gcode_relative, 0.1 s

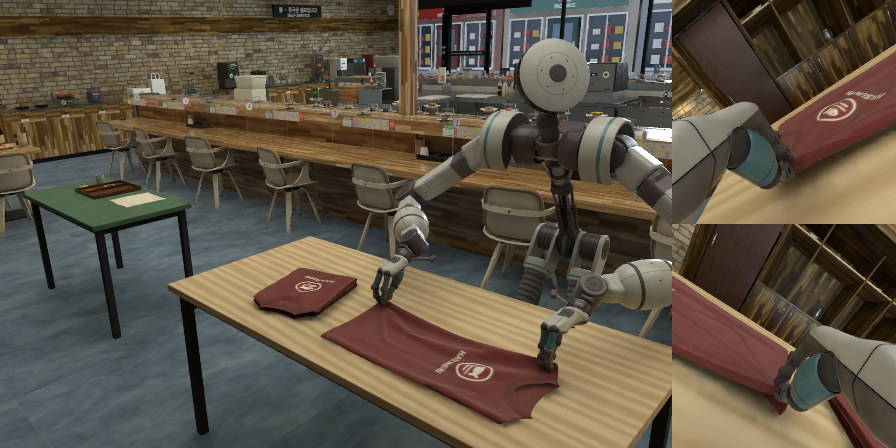R 650 -301 48, 42 0 -91, 91 -1 42, 0, tips 23 50 153, 31 67 155, 4 58 153. L 652 298 47, 42 -1 -91, -91 1 -42, 0, tips 22 -44 154, 30 -63 155, 6 -65 154. Base. Camera 2020 898 909, -66 -69 -30, -71 70 -4

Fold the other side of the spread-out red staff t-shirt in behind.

T1 G91 G1 X-5.1 Y0.3 Z-4.0 A0.0 B-0.5 C0.0 S0.0
T2 G91 G1 X-5.2 Y-0.3 Z-4.0 A-0.1 B-0.6 C0.0 S0.3
